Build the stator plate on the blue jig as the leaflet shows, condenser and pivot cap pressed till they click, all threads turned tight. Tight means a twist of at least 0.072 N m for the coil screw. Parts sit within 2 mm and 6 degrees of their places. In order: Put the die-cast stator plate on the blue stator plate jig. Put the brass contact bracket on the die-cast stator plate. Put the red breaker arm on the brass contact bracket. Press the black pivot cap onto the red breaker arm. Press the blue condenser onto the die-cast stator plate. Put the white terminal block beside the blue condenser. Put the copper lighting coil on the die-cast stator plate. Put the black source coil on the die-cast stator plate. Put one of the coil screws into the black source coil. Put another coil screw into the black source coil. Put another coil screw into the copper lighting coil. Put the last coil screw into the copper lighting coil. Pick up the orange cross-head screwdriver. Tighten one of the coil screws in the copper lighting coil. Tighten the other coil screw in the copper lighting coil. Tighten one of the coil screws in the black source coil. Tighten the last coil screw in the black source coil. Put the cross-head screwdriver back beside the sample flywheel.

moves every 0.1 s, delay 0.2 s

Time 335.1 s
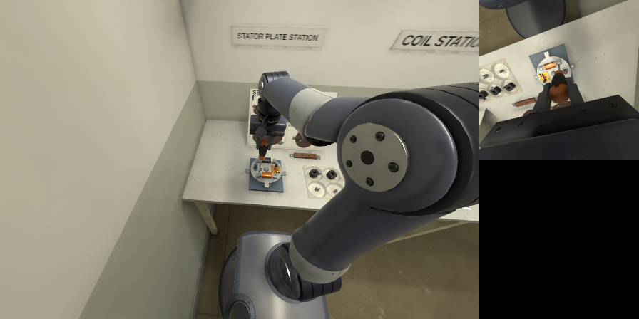C553 R522614349500600499400500509031e538527272 E506553

R500506498
R500505499
R501504499
R501505499
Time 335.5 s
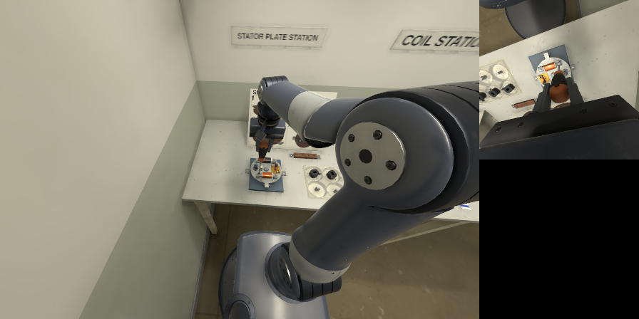C553 R522616348500600499400500509031e538527272 E506553

R501505499500501500500
hold
R501505500500500500500
hold
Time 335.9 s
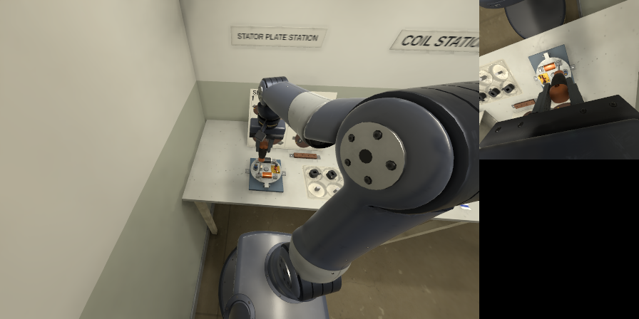C553 R522616349500600500400500510031e538527272 E506553

R501505500500504500500
R501504500500524500500
R501503501500546500500
R500503501500557499500
R500503501500558499500
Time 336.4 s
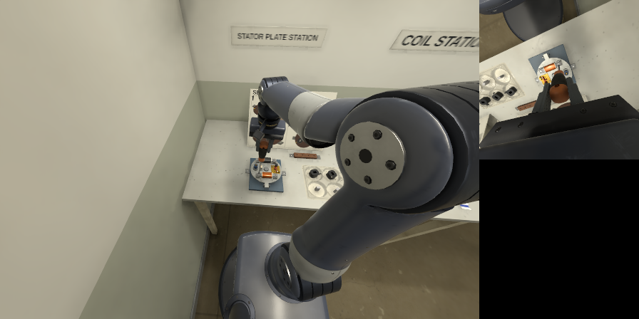C553 R522616349499600499406500533031e538527272 E506553

R501503501500560499500
R502503501501559500500
R502503501501559499500
R501503501501559499500
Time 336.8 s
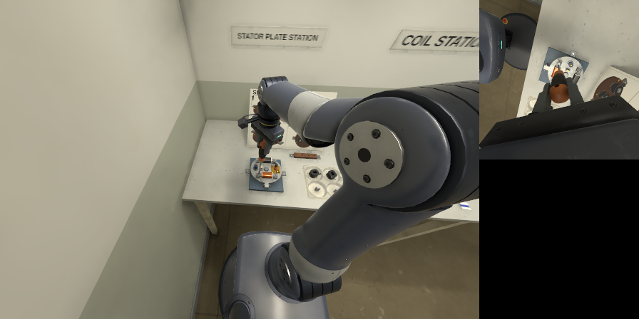C553 R522616349499600499464500593031e538527272 E506553

R501503501500559499500
R502503501501560499500
R502503500501560499500
R502503500501560499500
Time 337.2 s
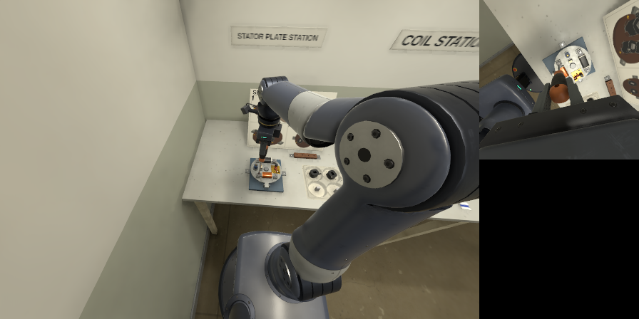C553 R522616349500600500548501587031e538527273 E506553

R502503500501559499500
R502503500500559499500
R502503500500559499500
R502503500501559499500
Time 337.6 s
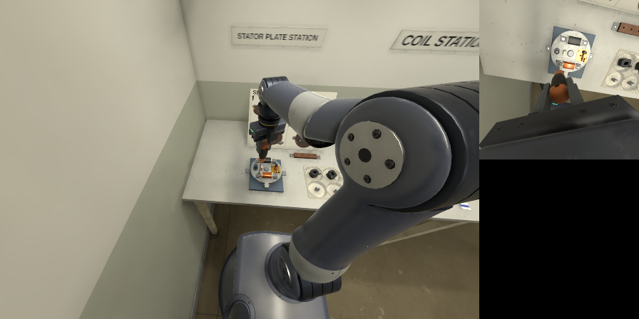C553 R523616349500600500600500507031e538527272 E506553

R502503499501560499500
R502503499500558499500
R501503499500560499500
R501503499500560498500
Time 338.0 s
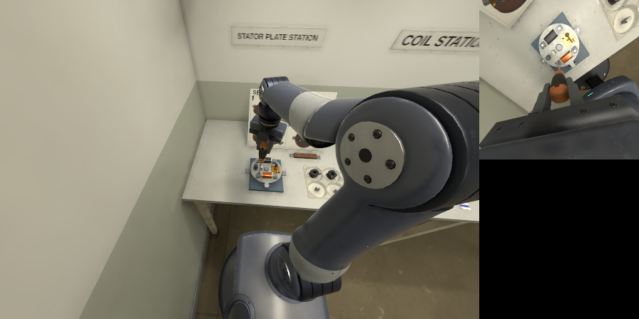C553 R523616349500600500570500429031e538527272 E506553

R501503499500558498500
R501502499500555499500
R501499499500534499500
R501497500500509499500
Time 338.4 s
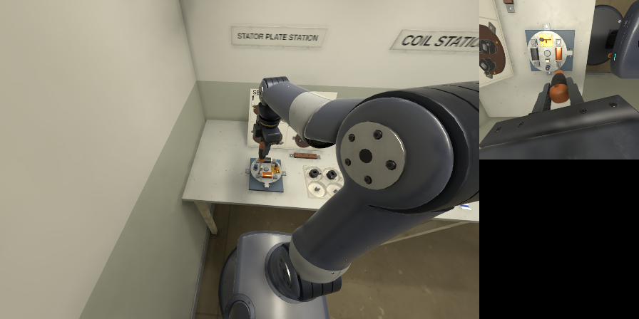C553 R523616348500600499501499400031e538527272 E506553

R501496500500479500500
R502497500501454500500
R501499500501443500500
R501500500500443500500
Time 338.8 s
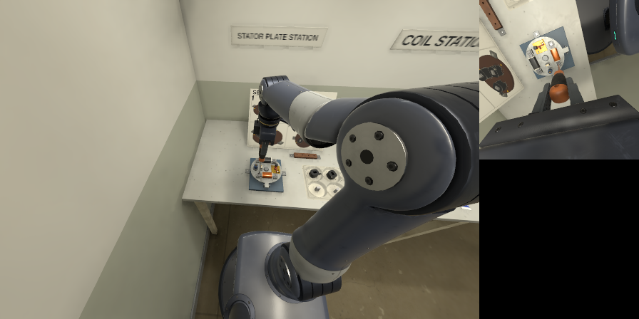C553 R523615348500600499505499400031e538527271 E506553

R501500501499441500500
R501499501500441501500
R500499500500442501500
R500499500500442501500
